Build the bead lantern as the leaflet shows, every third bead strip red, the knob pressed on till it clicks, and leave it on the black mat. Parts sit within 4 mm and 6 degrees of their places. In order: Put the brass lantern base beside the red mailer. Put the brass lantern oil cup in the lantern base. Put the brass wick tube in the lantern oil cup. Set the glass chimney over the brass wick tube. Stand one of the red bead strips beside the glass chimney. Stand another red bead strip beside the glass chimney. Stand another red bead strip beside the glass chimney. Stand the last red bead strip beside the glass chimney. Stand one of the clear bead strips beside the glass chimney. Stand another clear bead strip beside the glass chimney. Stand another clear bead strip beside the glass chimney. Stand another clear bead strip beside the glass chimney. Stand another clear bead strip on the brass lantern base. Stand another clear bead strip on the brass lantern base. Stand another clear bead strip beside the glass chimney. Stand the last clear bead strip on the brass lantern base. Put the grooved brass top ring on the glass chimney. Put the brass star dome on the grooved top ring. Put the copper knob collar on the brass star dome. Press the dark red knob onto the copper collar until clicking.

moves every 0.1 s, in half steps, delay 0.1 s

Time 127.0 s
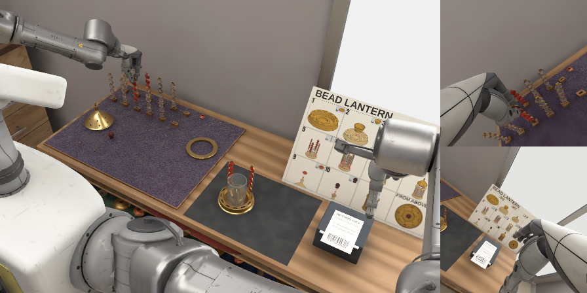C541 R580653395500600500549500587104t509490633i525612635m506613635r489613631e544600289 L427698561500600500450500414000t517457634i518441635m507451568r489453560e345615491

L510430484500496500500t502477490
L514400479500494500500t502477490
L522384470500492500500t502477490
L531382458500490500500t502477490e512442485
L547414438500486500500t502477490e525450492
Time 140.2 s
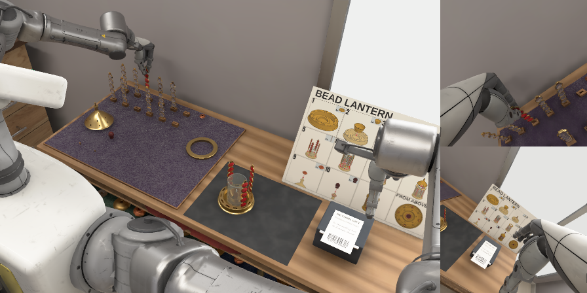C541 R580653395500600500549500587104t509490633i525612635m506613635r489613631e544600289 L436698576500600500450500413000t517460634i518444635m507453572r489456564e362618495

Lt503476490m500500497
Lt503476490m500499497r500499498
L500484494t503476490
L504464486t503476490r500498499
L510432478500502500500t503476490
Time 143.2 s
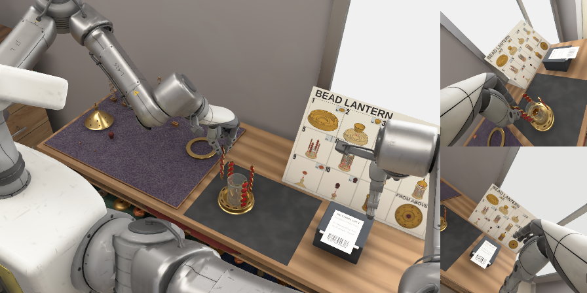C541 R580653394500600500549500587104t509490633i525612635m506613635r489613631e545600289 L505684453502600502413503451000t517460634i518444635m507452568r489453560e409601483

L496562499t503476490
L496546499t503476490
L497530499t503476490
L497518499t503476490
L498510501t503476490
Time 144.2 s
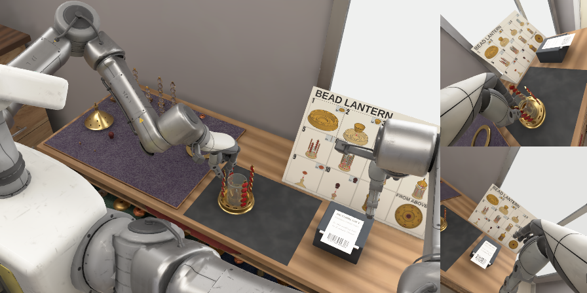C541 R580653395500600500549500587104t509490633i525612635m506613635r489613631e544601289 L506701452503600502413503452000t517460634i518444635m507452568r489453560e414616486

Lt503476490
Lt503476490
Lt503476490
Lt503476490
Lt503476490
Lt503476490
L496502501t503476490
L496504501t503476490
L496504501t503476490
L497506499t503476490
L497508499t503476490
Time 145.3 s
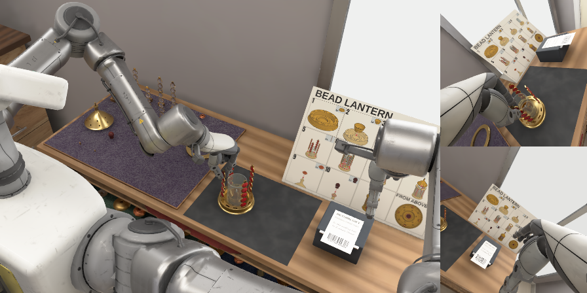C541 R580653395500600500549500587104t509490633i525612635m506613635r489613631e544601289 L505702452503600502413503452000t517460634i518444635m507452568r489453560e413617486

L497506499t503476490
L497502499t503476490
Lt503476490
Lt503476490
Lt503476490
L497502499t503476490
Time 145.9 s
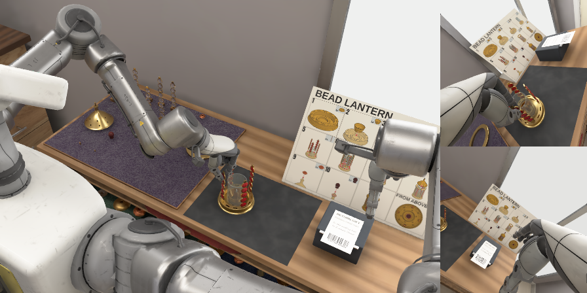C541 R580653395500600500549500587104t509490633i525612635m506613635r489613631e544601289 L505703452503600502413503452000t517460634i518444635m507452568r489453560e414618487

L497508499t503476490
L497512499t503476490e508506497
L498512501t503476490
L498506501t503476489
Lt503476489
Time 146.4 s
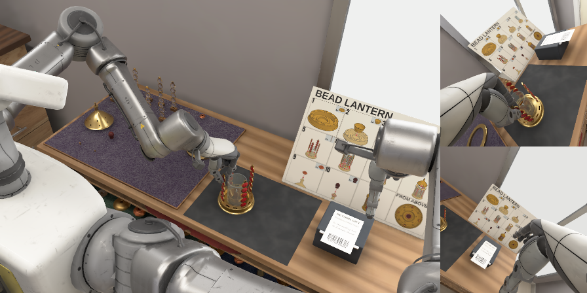C541 R580653395500600500549500587104t509490633i525612635m506613635r489613631e544600289 L506706452502600502413503452000t517459634i518444635m507452568r489453560e415619486

Lt503476490
Lt503476490
Lt503477491i504522490
Lt501489496i502511496
Lt500500499i500501500
Lt500501500i499500500
Li500500499
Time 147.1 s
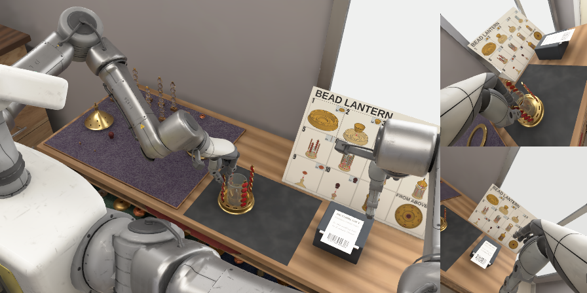C541 R580653395500600500549500587104t509490633i525612635m506613635r489613631e544601289 L506706452503600502413503452000t517460633i518443636m507452568r489453560e415620486

Lt500500499i500499499
Lt500501500i500498500
Lt499505500i499494500m500500501r500501501
Lt499508501i499489500m500501505r500502505
Lt499506501i499491500r500503507
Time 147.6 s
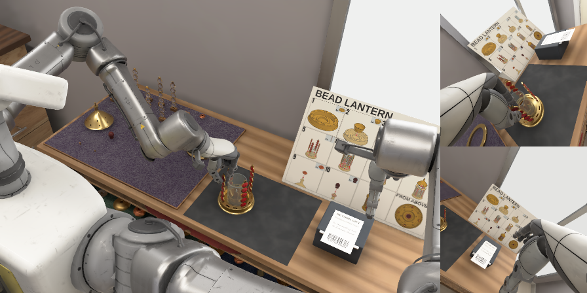C541 R580653395500600500549500587104t509490633i525612635m506613635r489613631e544601289 L506706452503600502413503452001t516463633i518440635m507452568r489453560e415620486

Lt499502500i499495500m500501508r500503507
Lt500499500m500500505r500501506
Lm500499504
L497484499m500500502r500500503
L496462499m500500502
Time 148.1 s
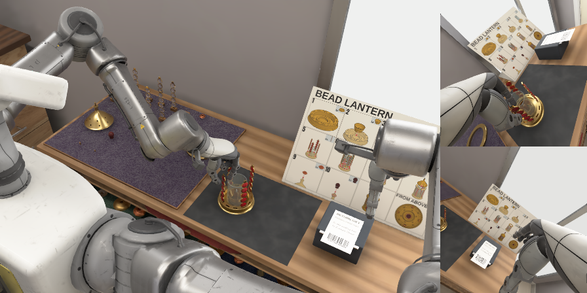C541 R580653395500600500549500587104t509490633i525612635m506613635r489613631e544601289 L506706452503600502413503452010t516468634i516431635m507453577r489456570e415620486

L489440512500498500500m500500502
L478426530500496500500m500500502e466436499
L461440561500490500500
L444466592500484500500
L434490612499482503500
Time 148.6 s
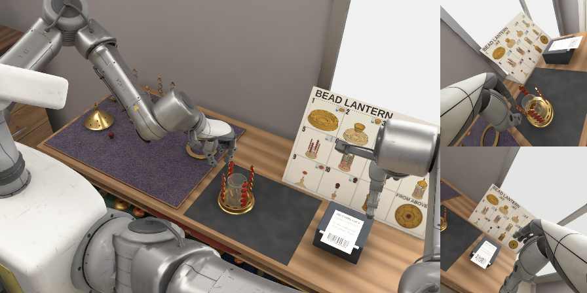C541 R580653394500600500549500587104t509490633i525612635m506613635r489613631e544600289 L502693458503600502414503449009t516468634i516431635m507453579r489457571e407609487

L430498620499480503500e414494520
L431498617499480503500e418492514
L431496615500480500500e422496511
L430496614500480500500e427498507
L431496615501480502500
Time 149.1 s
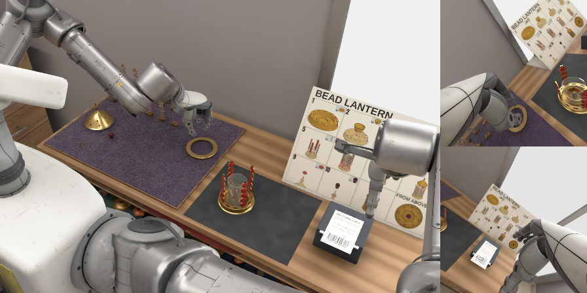C541 R580653395500600500549500587104t509490633i525612635m506613635r489613631e544600289 L485691488501600501424502435009t516468634i516431635m507453580r489457571e384607492

L431496617501482502500
L431496617500480500500
L431496616500480500500e453500499
L431496615500480500500e465496497
L431494617501480502500
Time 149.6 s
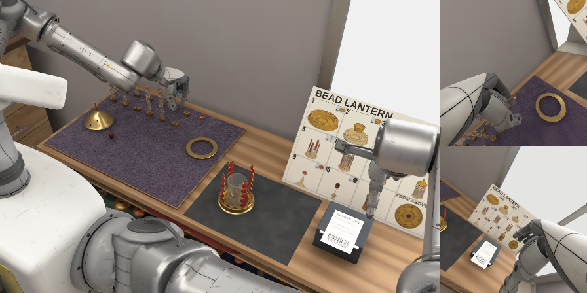C541 R580653395500600500549500587104t509490633i525612635m506613635r489613631e544600289 L468691518501600500437501423009t516468634i516431635m507453580r489457571e367607493

L431498617501480502500
L440514600500484500500
L453536574500488500500
L472550543502492499500e506536511
L487554517e512534511
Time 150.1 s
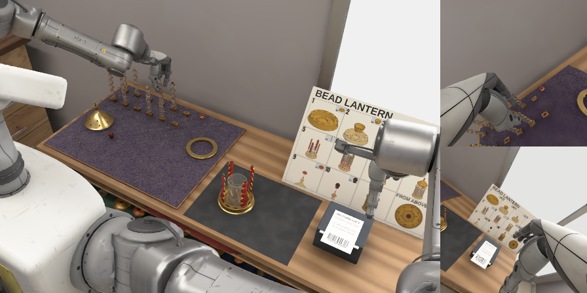C541 R580653395500600500549500587104t509490633i525612635m506613635r489613631e544600289 L453694544500600499449499414009t516468634i516431635m507453580r489457571e361610493

L496544501
L499532496
L499518496
hold
L497500499
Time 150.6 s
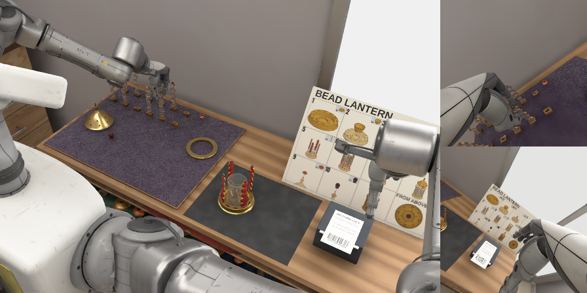C541 R580653395500600500549500587104t509490633i525612635m506613635r489613631e544600289 L451704547500600500450500413009t516468634i516431635m507453580r489457571e362616495

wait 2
Lt500499500i500501500
Lt501496500i501504500
hold
Lt500496500i500505500
Lt500497500i500504500
Lt500497500i500504500
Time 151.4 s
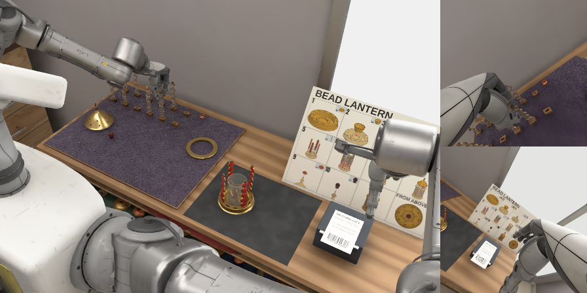C541 R580653395500600500549500587104t509490633i525612635m506613635r489613631e544600289 L451704547500600500450500413003t516464634i517435635m507453580r489457571e362616495

Lt501497500i501505500
Lt501497500i501505500
Lt501497500i501505500
Lt500499500i500502500
Lt501490496i502511495m500500499r500500498
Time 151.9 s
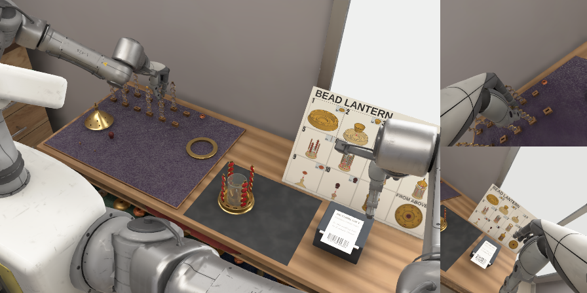C541 R580653395500600500549500587104t509490633i525612635m506613635r489613631e544600289 L452704547500600500450500413000t517461634i518441636m507453580r489457571e362616495

Lt502480492i503519491m500500496r500500497
L497498499t503475489i505523488r500500497
L497484499t502476490i504522489m500500497r500500497
L497472499t502477490m500500497r500500497
L497464499t502477490i504522489m500500497r500500497
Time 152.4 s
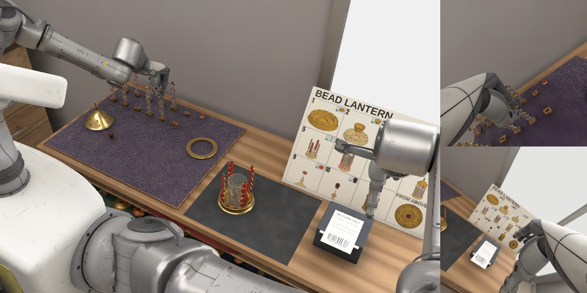C541 R580653395500600500549500587104t509490633i525612635m506613635r489613631e544600289 L451704547500600500450500413000t517459633i518443635m507453576r489457568e362616494

L497466499t502477490m500500497r500500497
L498476501t502477491i503523489m500500497r500499497
Lt502478491m500500497r500499497
Lt502477491m500500497r500499497
L497498499t502477490m500499497r500499498
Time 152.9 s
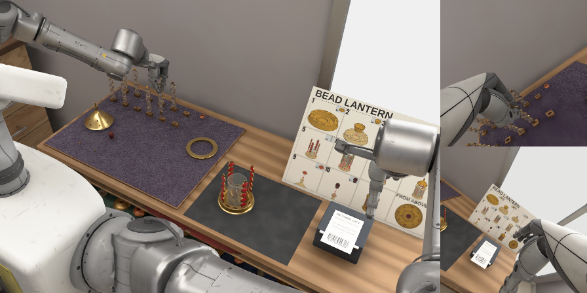C541 R580653395500600500549500587104t509490633i525612635m506613635r489613631e544600289 L452697547500600500450500413000t517459633i518443635m507453571r489456563e361612494

L500496494t502477490
L511492482t502477490r500498499
L528484463t502477490
L549474438t502477491e535482499
L566468419502498499500t502477491e547476497
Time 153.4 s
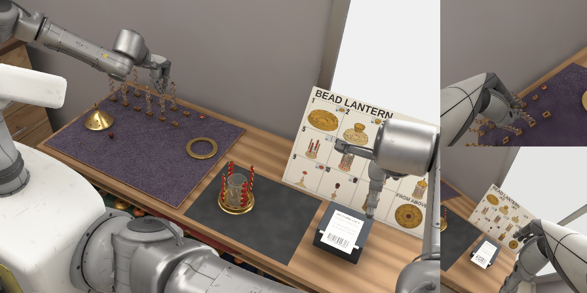C541 R580653395500600500549500587104t509490633i525612635m506613635r489613631e544600289 L454696543500600500450500413000t517458633i518442635m507452568r489454560e362612494

L577464407t502477490e556476496
L578462405502498499500t502477490e564478496
L578462405t502477490e571474491
L577462403502500499500t502478490e578476489
L577462403502500499500t502478491e581474484
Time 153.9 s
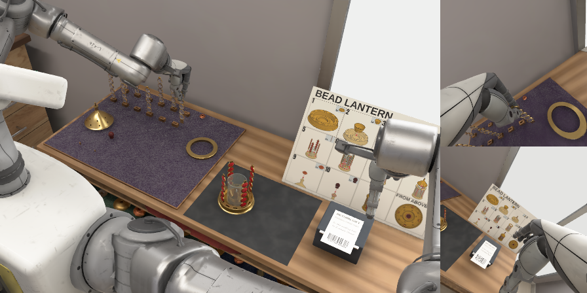C541 R580653395500600500549500587104t509490633i525612635m506613635r489613631e544600289 L474687521501600502451502413000t517458633i518442635m507452568r489453560e376605492

L578460405502498499500t502478491e586474480
L578464405t502478491e591474474
L580462404502500499500t502477490e591474468
L578462405502500499500t502477490e593478463
L578460403502498499500t502477490e593476457
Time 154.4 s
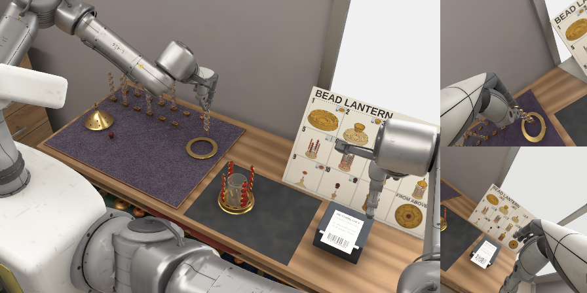C541 R580653395500600500549500587104t509490633i525612635m506613635r489613631e544600289 L494678497501600504452504412000t517458633i518442635m507452568r489453560e397598486

L578460403502498499500t502477491e593478450
L578464405t502477491e591480445
L576474405502500499500t502477491e593490442
L569496414t502477490e586504447
L541540446501500497500t502477490e564528471
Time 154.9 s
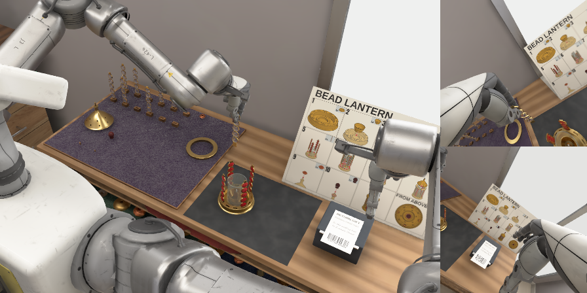C541 R580653395500600500549500587104t509490633i525612635m506613635r489613631e544600289 L515670472501600505453505412000t517458634i518442635m507452568r489453560e420592474

L514578479501500497500t502477490
L497598499t502478490
L494596502t502478490
L496580499t502478491
L497562499t502478491e518542503
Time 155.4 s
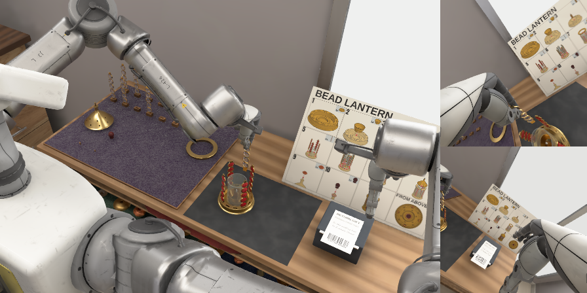C541 R580653395500600500549500587104t509490633i525612635m506613635r489613631e545600289 L521688466502600506454506412000t517458633i518442635m507452568r489453560e431604472

L499544498t502478491
L497532499t502477491
L496522499t502477490
L496516499t502477490
Lt502477490
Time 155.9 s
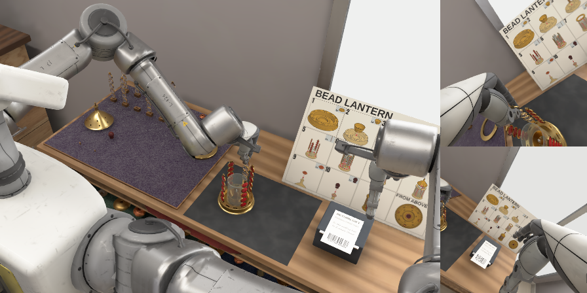C541 R580653394500600500549500587104t509490633i525612635m506613635r489613631e544600289 L521700465502600506453506412000t517458634i518442635m507452568r489453560e433611472

Lt502477490
Lt502478491
Lt502478491
Lt502477491
Lt502477490
Lt502477490
Lt502477490
Lt502477490
Lt502478490
Lt502478491
L497498499500506500500t502478491
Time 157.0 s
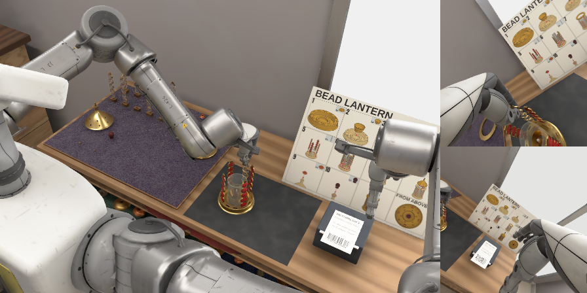C541 R580653395500600500549500587104t509490633i525612635m506613635r489613631e544600289 L521701465502600506453506412000t517458633i518442635m507452568r489453560e433612473

L497498497500510500500t502477491
L497500497500510500500t502477490
L497500497500508500500t502477490
L497498499t502477490
Lt502477490
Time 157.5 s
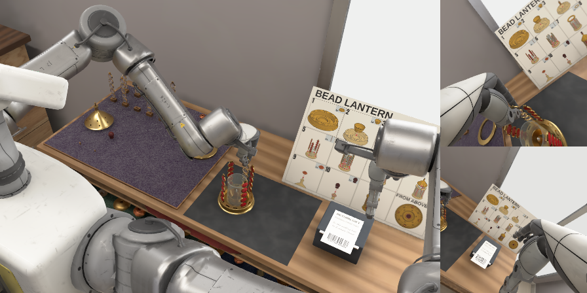C541 R580653395500600500549500587104t509490633i525612635m506613635r489613631e544600289 L521701465502600506447506415000t517458633i518442635m507452568r489453560e432612474

Lt502478491
Lt502478491
Lt502477491
Lt502477490
Lt502477490
Lt502477490
Lt502477490
L499498498t502478490
L499500498t501478491
L499504498t501478491
L497506499t501477491
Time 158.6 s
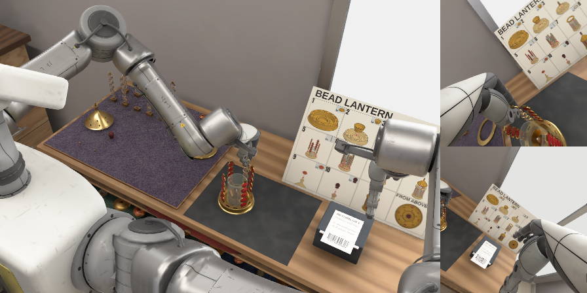C541 R580653395500600500549500587104t509490633i525612635m506613635r489613631e544600289 L521701465502600506447506415000t517458633i518442635m507452568r489453560e432613474

L496508499t501477490
L496508499t501477490
Lt501477490
Lt501477490
Lt501477490
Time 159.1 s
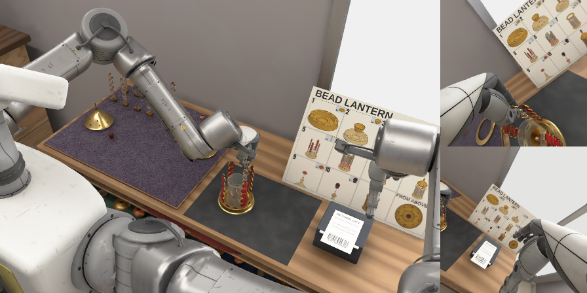C541 R580653395500600500549500587104t509490633i525612635m506613635r489613631e544600289 L521703465502600506447506415000t517458633i518442635m507452568r489453560e433614474

Lt501478491
L497498499t501478491
L497506499t501477490
L497512499t501477490
L498512501t501477490e509508495
L498506501t501477490
L497502499t501477491
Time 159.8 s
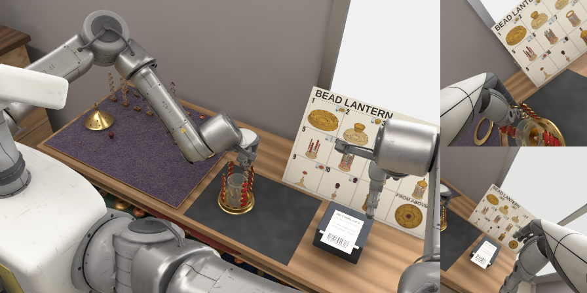C541 R580653395500600500549500587104t509490633i525612635m506613635r489613631e544600289 L521705465502600506447506415000t517458633i518442635m507452568r489453560e433615474

Lt501478491
Lt501478491
Lt501477490
Lt501484494i503517493
Lt500495498i501505498
Lt500501500i500499500
hold
Lt500501500
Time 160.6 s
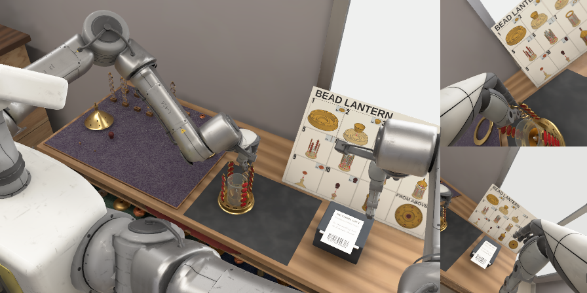C541 R580653395500600500549500587104t509490633i525612635m506613635r489613631e545600289 L521706465502600506447506415000t517459634i518441635m507452568r489453560e433615473

Li500499500
Lt500503500i500497500
Lt499507500i499491500m500501503r500501503
Lt499507500m500500505r500503507
Lt499504500m500503506r500503507
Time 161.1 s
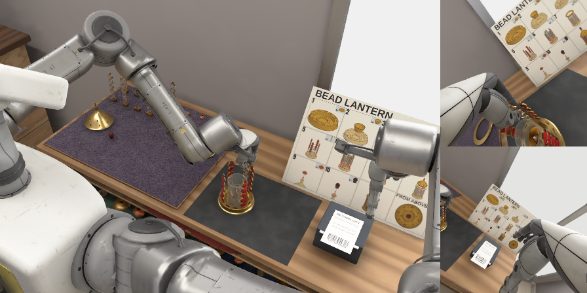C541 R580653395500600500549500587104t509490633i525612635m506613635r489613631e544600289 L521706465502600506447506415003t516463634i518437635m507452569r489454561e433615473

Lm500501507r500501507
Lr500500504
L497492499m499499504r500500503
L497474499
L495454504m500499502
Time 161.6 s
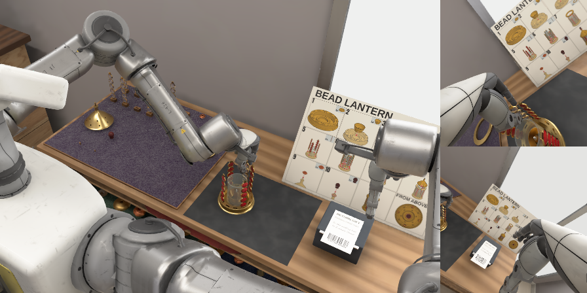C541 R580653395500600500549500587104t509490633i525612635m506613635r489613631e544600289 L521706465502600506447506415009t516468634i517431635m507454578r489456570e433615473

L486432515
L474428536e460450513
L455450568e440462528
L436480595498498501500e424486544
L428496608496498501500e417500548
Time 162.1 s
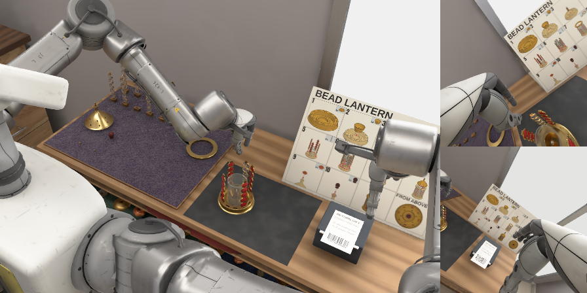C541 R580653394500600500549500587104t509490633i525612635m506613635r489613631e544600289 L517692472503600506447507415009t516467634i517431635m507453580r489457571e425605477

L428498612e417498542
L428498608498500501500
L428496608
L428496608498498501500e425506527
L429496610e431504521
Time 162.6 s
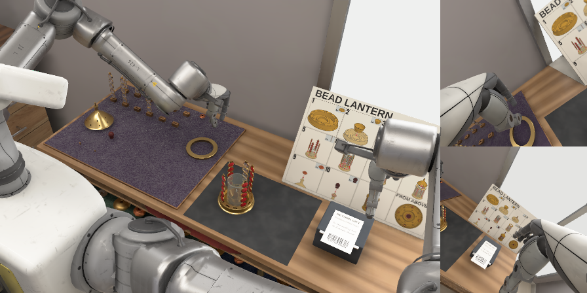C541 R580653395500600500549500587104t509490633i525612635m506613635r489613631e544600289 L499691500502600504448504415009t516467634i517431635m507453580r489457571e402605488

L428496608498498501500e436504517
L428496608e439506514
L428498608498498501500e447508511
L428496608e454510509
L429496610498498501500
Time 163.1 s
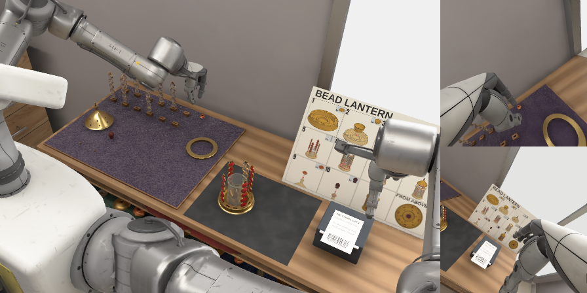C541 R580653395500600500549500587104t509490633i525612635m506613635r489613631e544600289 L481691528501600502449502414009t516467634i517431635m507453580r489457571e385606492

L428496608
L428496608
L433502602500498500500e487516506
L447526576
L468548544
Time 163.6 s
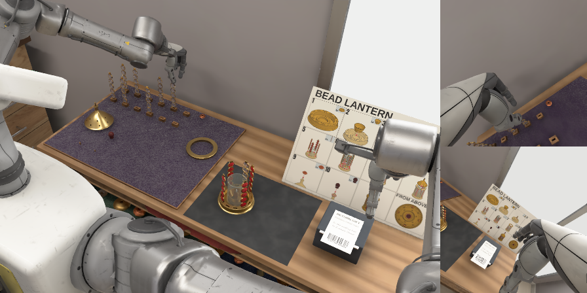C541 R580653395500600500549500587104t509490633i525612635m506613635r489613631e544600289 L464691556500600500450500414009t516467634i517431635m507453580r489457571e376609493

L485558518
L496548506
L497536499500500500500
L497524497
hold
